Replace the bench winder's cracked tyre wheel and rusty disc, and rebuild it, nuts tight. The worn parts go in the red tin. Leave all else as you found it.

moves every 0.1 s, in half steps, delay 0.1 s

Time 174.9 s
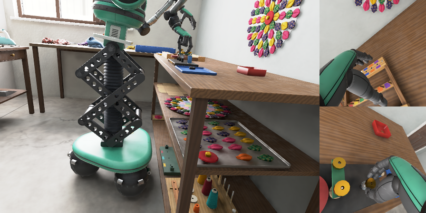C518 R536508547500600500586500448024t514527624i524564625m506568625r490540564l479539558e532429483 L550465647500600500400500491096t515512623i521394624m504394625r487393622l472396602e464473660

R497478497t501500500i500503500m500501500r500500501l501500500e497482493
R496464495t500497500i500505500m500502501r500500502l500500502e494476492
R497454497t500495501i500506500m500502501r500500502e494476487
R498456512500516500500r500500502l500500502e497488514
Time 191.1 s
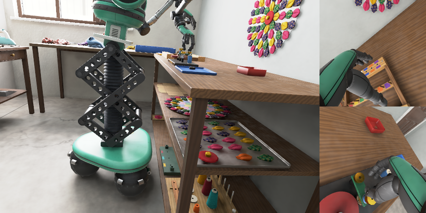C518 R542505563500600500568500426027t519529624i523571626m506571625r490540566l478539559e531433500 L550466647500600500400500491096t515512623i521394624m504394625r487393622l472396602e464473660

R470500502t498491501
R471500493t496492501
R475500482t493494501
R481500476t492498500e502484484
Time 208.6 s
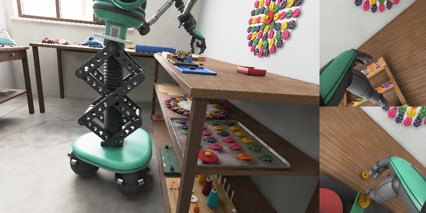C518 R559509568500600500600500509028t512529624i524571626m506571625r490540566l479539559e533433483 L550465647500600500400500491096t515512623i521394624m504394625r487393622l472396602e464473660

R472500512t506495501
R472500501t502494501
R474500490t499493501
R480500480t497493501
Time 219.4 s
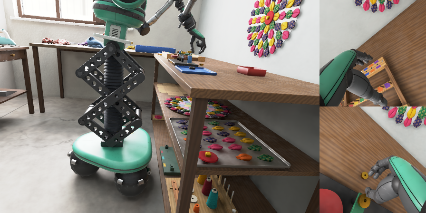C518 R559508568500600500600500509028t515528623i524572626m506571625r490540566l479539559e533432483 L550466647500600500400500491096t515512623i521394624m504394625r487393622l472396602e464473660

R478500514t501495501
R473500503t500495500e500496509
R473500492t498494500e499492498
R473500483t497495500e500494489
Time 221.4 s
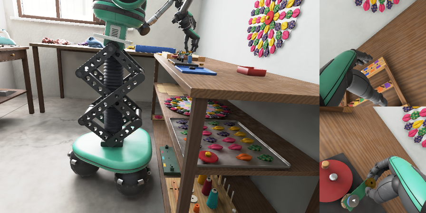C518 R548508567499600499583501556019t515528624i524561625m506563624r490540560l479540554e531430474 L550466647500600500400500491096t515512623i521394624m504394625r487393622l472396602e464473660

R502494499502462499500r500501498l500501498
R502498499500490500500
hold
Rr499501499l500501499
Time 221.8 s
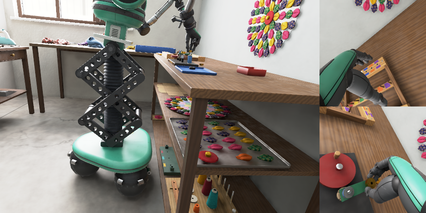C518 R548507567500600500566500575019t516528624i524561625m506563625r490541558l479541552e530428468 L550466647500600500400500491096t515512623i521394624m504394625r487393622l472396602e464473660

R500494500
R500484500
R509474492500514500500r500501499
R532468478500540500500
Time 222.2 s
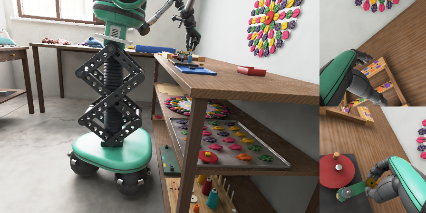C518 R549505566500600500567500574019t516528624i524561625m506563625r490541557l478541551e530427467 L550466647500600500400500491096t515512623i521394624m504394625r487393622l472396602e464473660

R554478464500554500500e496488495
R573502451500558500500e498498496
R579530446500556500500e504518498
R573556451500552500500e508530509
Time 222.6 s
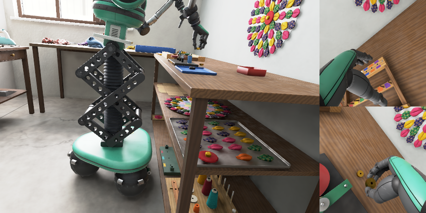C518 R561503558500600500590500543019t516528624i524561625m505563625r490542556l478541551e529425466 L550466647500600500400500491096t515512623i521394624m504394625r487393622l472396602e464473660

R556568463500546500500
R534572477500540500500
R515568489498528501500
R504554498
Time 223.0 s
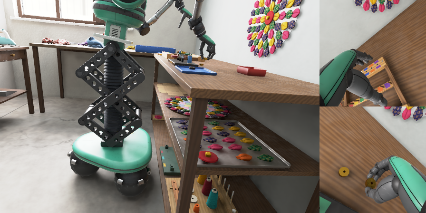C518 R572517550499600500599501511019t516528624i524561625m505563625r490542556l478541551e531434469 L550466647500600500400500491096t515512623i521394624m504394625r487393622l472396602e464473660

R500540500499502498500
R498530501e502512510
R498518501
hold
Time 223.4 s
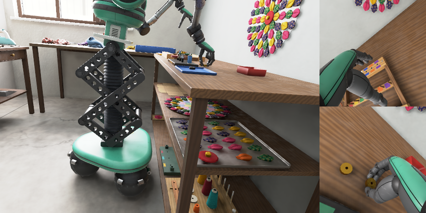C518 R572526550500600500600500509019t516528624i524561625m505563625r490542556l478541551e532439472 L550465647500600500400500491096t515512623i521394624m504394625r487393622l472396602e464473660

hold
Rt500518495r500501499
hold
R500502500
R500504500
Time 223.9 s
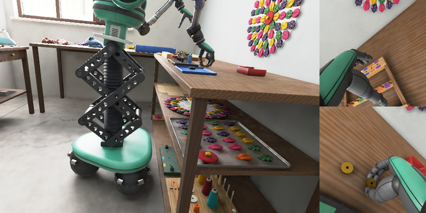C518 R572526550500600500600500509019t515528624i524561625m505563625r490543556l478541551e532439472 L550466647500600500400500491096t515512623i521394624m504394625r487393622l472396602e464473660

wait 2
R499502498
R499500498t501513496i498493498m500493497
Rt500504499i499498499m500498499
R500498500t500499500i500501500m500501500
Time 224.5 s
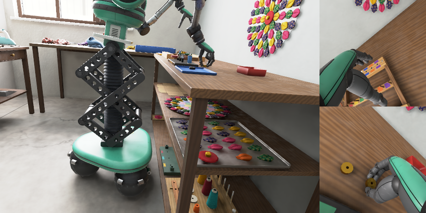C518 R572526550500600500600500509019t515528624i524561625m506563625r490543556l478541551e532439472 L550466647500600500400500491096t515512623i521394624m504394625r487393622l472396602e464473660

Rt500499500
Rt500498500i500502500m500502500
Rt500498500i500502500m500502500
Rt500496500i500504500m500504500
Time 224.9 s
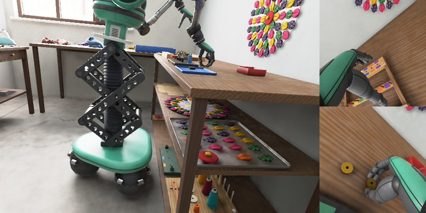C518 R572526550500600500600500509024t515526624i524563625m506565625r490543556l478541551e532439472 L550466647500600500400500491096t515512623i521394624m504394625r487393622l472396602e464473660

Rt500497500i500504500r500500501
Rt500499500i500505500m500503500r500497503l500499504
Ri500504500r500498506l500499503
Rm501502500r500499504l501498506
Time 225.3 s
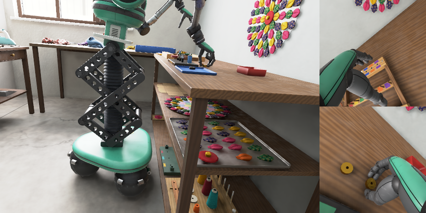C518 R572526550500600500600500509031t515523624i524568625m506569625r490541558l478541553e532439472 L550465647500600500400500491096t515512623i521394624m504394625r487393622l472396602e464473660

Rr500500506l501499504
Rl500500503
Rr500500504l500500502
hold
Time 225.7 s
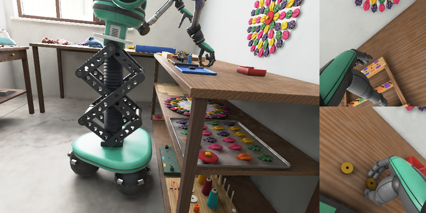C518 R572526550500600500600500509032t515523624i524570625m506571625r490540564l478540558e532439472 L550466647500600500400500491096t515512623i521394624m504394625r487393622l472396602e464473660

R499498498
R499488498l501500501
R500476500
R500470500
R498464501500502500500t500501500i500499500m500499500
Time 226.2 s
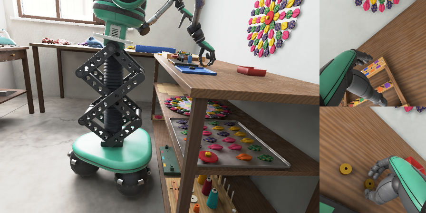C518 R572523550500600500600500509032t515523624i524570625m507571625r490540566l479539559e532438472 L550466647500600500400500491096t515512623i521394624m504394625r487393622l472396602e464473660

R491446504500508500500t501504500i500498500m500498500e498468501
R479430507500518500500t500501500i500499500m500499500e498458510
R455424517500524500500t501505499i499498499m500498499
R433426527500526500500t500499500i500501500m500500501
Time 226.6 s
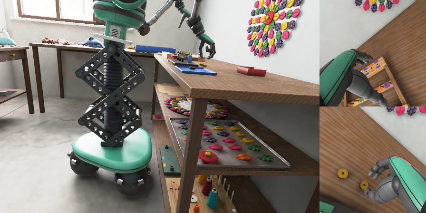C518 R570512551500600500600500502028t515526624i524569625m506569625r490540566l479539559e531432471 L550466647500600500400500491096t515512623i521394624m504394625r487393622l472396602e464473660

R418442533499528503500m500500501
R409458537499528503500e501480558
R402476540498528501500t500498501e501486572
R401490538500530500500e499498579
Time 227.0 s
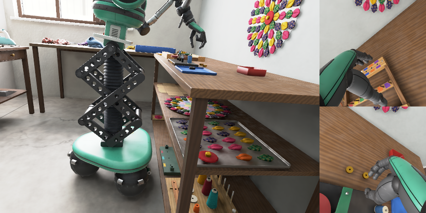C518 R554499558500600500598500481029t515525624i524569625m507569626r490540566l479539559e531426480 L550465647500600500400500491096t515512623i521394624m504394625r487393622l472396602e464473660

R414510533501534502500e498514577
R433524527499536503500
R462522514499524503500
R487512506
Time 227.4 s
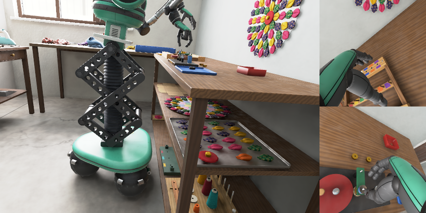C518 R536500565500600500591500458030t515524625i524569625m507569626r490540566l479539559e531428496 L550465647500600500400500491096t515512623i521394624m504394625r487393622l472396602e464473660

R500504500
hold
hold
hold
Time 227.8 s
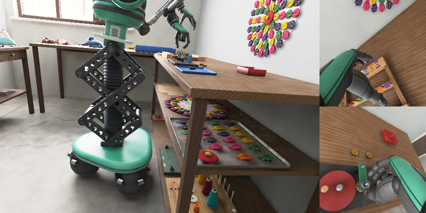C518 R534502566500600500589500454030t515524625i524569625m507569626r490540566l479539559e531429498 L550465647500600500400500491096t515512623i521394624m504394625r487393622l472396602e464473660

R499506498
R501512497
R501520497
R501524497
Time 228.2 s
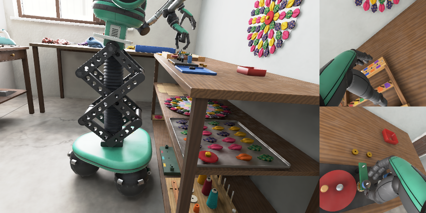C518 R534504565500600500589500455030t515524625i524569625m507569626r490540566l479539559e531430498 L550466647500600500400500491096t515512623i521394624m504394625r487393622l472396602e464473660

R500526500
R500522500
R498512501
R498504501
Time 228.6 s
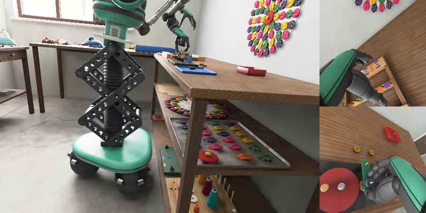C518 R534509565500600500589500454030t515524625i524569625m507569626r490540566l479539559e531433498 L550466647500600500400500491096t515512623i521394624m504394625r487393622l472396602e464473660

hold
Rt500504500i500498501m500496500
Rt500506500i500493501m500494500
Ri500491500m500499499
Rt500505500i500493500
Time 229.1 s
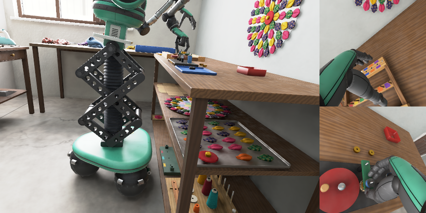C518 R534509565500600500589500454025t515527625i524568626m506567626r490540566l479539559e531433499 L550465647500600500400500491096t515512623i521394624m504394625r487393622l472396602e464473660

Rt500502500i500495500
Rt501514496i499493498m499491498r500500499l500500499
Rt504533485i497483493m499481493r500500497l500500497
Rt507547471i495475487m499474487
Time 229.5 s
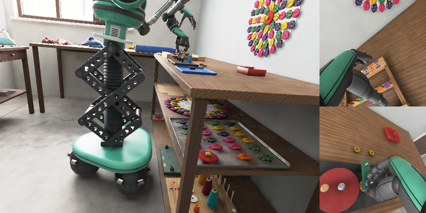C518 R534508565500600500589500454018t515530625i524562626m506566625r490540566l479539559e531433499 L550465647500600500400500491096t515512623i521394624m504394625r487393622l472396602e464473660

Rt506543475i496477489m499481490r500500497
R501502497500500500500t506540478i495479491m500480491r500500497l501500498
R503500497t505536481i492483493m503481491l501501498
Rt503530485i493488495m505485493r500500497l501501498
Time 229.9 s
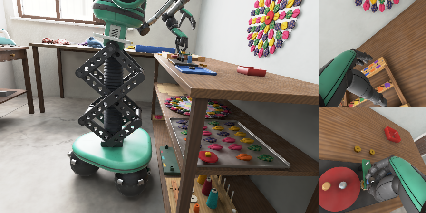C518 R534509566500600500589500455005t516537622i528555623m500559623r490540562l479539556e531433499 L549466648500600500400500491096t515512623i521394624m504394625r487393622l472396602e464473660

Rt500523490i493491496m503485493r500500497l500500498
Rt499514494i495492496m501485493l500500498
Rt499506498i496496499m502489496r500501497l500500498
R505498491t499502499i497499499m504492496l500501498
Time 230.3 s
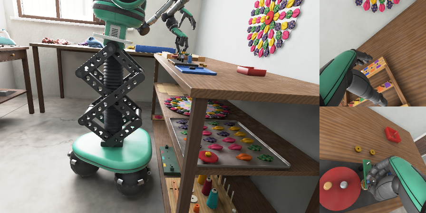C518 R534509566500600500589500455008t516537623i526556624m503564625r491540559l479540553e531433499 L549466648500600500400500491096t515512623i521394624m504394625r487393622l472396602e464473660

R503494492t499505499m503491497
R499492494t498510497i498498499m501490496r499501499
R498490494t499517494i498495498m500489495l500501499
R498488494t499523491i498491497m499487494r499502499
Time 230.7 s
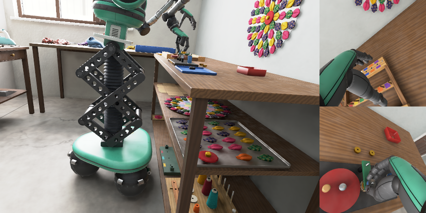C518 R535508566500600500589500454013t517532624i524558624m506562625r490541557l479541552e531433499 L550466648500600500400500491096t515512623i521394624m504394625r487393622l472396602e464473660

R498486494
R498486494t498521492
hold
Rt497519492i498492497m500487493
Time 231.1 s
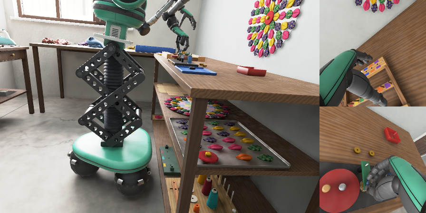C518 R535507566500600500589500455011t517534624i524558625m505562625r490543556l478542551e531433498 L550466648500600500400500491096t515512623i521394624m504394625r487393622l472396602e464473660

hold
Rt497515495i499494498m500490495
R498494494t499506498i500498499m500496498
R498498494t500499500i500501500m500501500
Rt500499500m500501500
Rt499499500i500502500m500502500
Rt499498500i500502500m500502500
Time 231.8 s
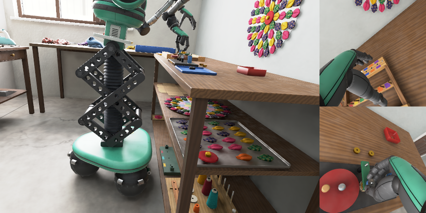C518 R534507566500600500589500454015t518531624i524560625m505563625r490543556l478542551e531433498 L550466647500600500400500491096t515512623i521394624m504394625r487393622l472396602e464473660

R499500498t499495500i500505500m500505500r500499501l500500501
Rt498494500i499507500m500504500r500498504l500498504
Rt498496500r500499503l500499503
Rt498498500i500503500m501501500r500499506l501498505
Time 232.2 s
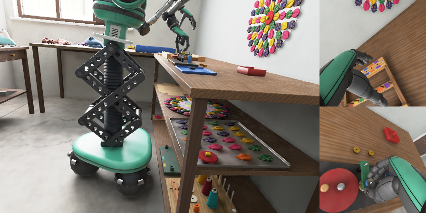C518 R534507565500600500589500454025t517527624i524565625m505568625r490542557l478541552e531433498 L550466647500600500400500491096t515512623i521394624m504394625r487393622l472396602e464473660

R498502501r500499505l500500503
R498506501t499503500i500499500m501498500r500499506l501499505
Rt499505500i500496500m500496500
Rm500495500
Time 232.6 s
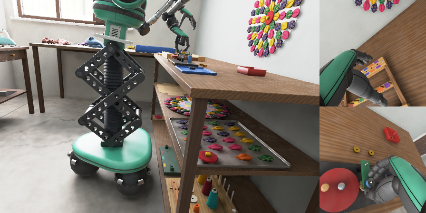C518 R534508565500600500589500454028t515525624i524568625m506568625r490540564l478540557e531433499 L550466647500600500400500491096t515512623i521394624m504394625r487393622l472396602e464473660

Rt500504500i500496500m500495500
Rt500504500i500496500m500495500
Rt500501500i500496500m499500500
Rt501506498i500498499m500497498
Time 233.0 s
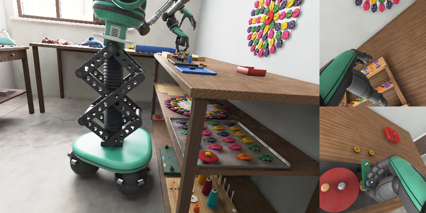C518 R534508565500600500589500454018t515530624i524563625m507563626r490540566l479539559e531433499 L550466647500600500400500491096t515512623i521394624m504394625r487393622l472396602e464473660

Rt503526490i498489496m499487494r500500498l500500498
Rt504534484i497485494m499483492r500500497
Rt504534484i497484494m499483492l501500497
Rm500483492r500500497
Rt503536481i498482492m500481490r500500497l501501498
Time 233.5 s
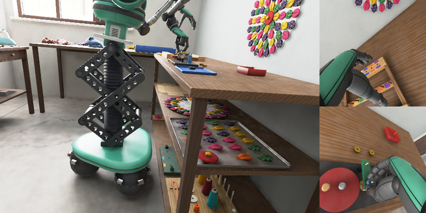C518 R534508566500600500589500455013t517534623i523561625m505562625r490540563l479539557e531433499 L550466647500600500400500491096t515512623i521394624m504394625r487393622l472396602e464473660

Rt501530486i499485494m500483492l501501498
Rt500528487i499486495m499484493r500500497l500500498
Rt499526489i498488496m499485494l500500498
Rt498523490i498490496m498487494r500501497l500500498
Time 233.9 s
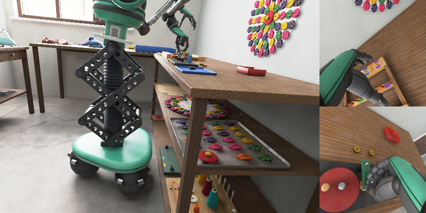C518 R534508565500600500589500454012t517534623i524560624m507562625r490540560l479540555e531433499 L550466647500600500400500491096t515512623i521394624m504394625r487393622l472396602e464473660

R499490498t498521492i498491497m499488495l500501498
R499482498r500501498l500501498
R499474498t499523490i498490496m500486493r500501498e498482496
R499470498t500526489i498489496m499485493l500501499
